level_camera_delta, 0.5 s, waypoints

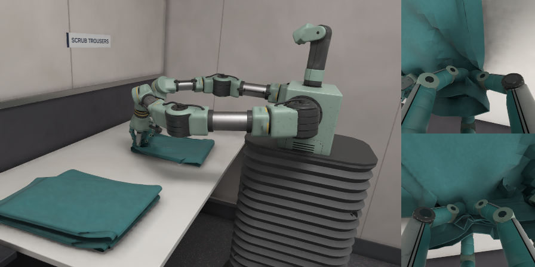R -213 446 1299, -23 96 -18, -56 -28 -78, 4, tips 0 -13 145, 9 -1 145, -8 3 146. L -229 447 1193, -11 94 33, 4 33 -94, 4, tips 0 11 143, 10 -1 142, -7 -5 142. Base. Camera 1299, 3 31 95, 100 -8 0

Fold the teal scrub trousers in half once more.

R499499501500500500512t500496501i506510502m493505501 L499499500500500500496t500496499i492500497m506504498
